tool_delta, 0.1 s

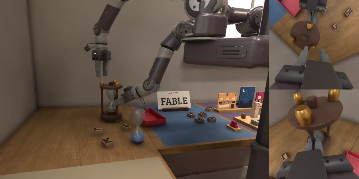R -86 257 875, -76 51 41, 48 1 88, 12. L -167 111 889, 0 100 0, -51 0 -86, 42. Base. Camera 365, 1 21 98, 100 -3 0

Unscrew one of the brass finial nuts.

R497489492501501499488 L500500500500500500500 B500500500
